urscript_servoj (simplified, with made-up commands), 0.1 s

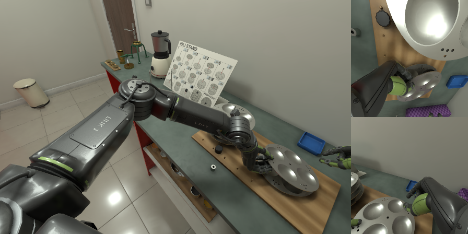R joints 88 86 -101 118 38 -31 97, 504 -341 129, 38 46 -80, 89 -42 18, 5, tips 15 33 125, 16 61 126, 6 44 75, -10 40 66, -21 39 59. L joints 88 6 -106 86 -98 37 10, 481 -193 77, 25 -93 -28, 6 -27 96, 0, tips 16 -42 124, 21 -54 125, 4 -54 125, -12 -52 122, -28 -52 109. Torso joints 431. Base. Camera 101 25 545, 68 25 -68, 34 -94 0
right: servoj([1.5304, 1.5041, -1.7711, 2.0665, 0.6624, -0.5388, 1.6923])
right: rq_move(243)
right: set_thumb([0.015, 0.033, 0.125])
right: set_index([0.016, 0.061, 0.126])
right: set_middle([0.006, 0.044, 0.075])
right: set_ring([-0.010, 0.040, 0.066])
right: set_little([-0.021, 0.039, 0.059])
left: servoj([1.5430, 0.0994, -1.8522, 1.5068, -1.7022, 0.6470, 0.1729])
left: rq_move(255)
left: set_thumb([0.016, -0.042, 0.124])
left: set_index([0.021, -0.054, 0.125])
left: set_middle([0.004, -0.054, 0.125])
left: set_ring([-0.012, -0.052, 0.122])
left: set_little([-0.028, -0.052, 0.109])
set_torso([0.431])
set_base([0.000, 0.000, 0.0000])

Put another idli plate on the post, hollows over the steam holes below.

right: servoj([1.6273, 1.5265, -1.7016, 2.1144, 1.0456, -0.6563, 1.3892])
right: set_thumb([0.014, 0.033, 0.125])
right: set_middle([0.006, 0.044, 0.074])
right: set_ring([-0.010, 0.040, 0.067])
right: set_little([-0.021, 0.039, 0.060])
left: servoj([1.5465, 0.1048, -1.8440, 1.5079, -1.6885, 0.6505, 0.1624])
left: set_thumb([0.018, -0.069, 0.110])
left: set_index([0.020, -0.040, 0.119])
left: set_middle([0.005, -0.047, 0.122])
left: set_ring([-0.012, -0.048, 0.120])
left: set_little([-0.028, -0.051, 0.109])
set_base([0.000, 0.000, 0.0002])
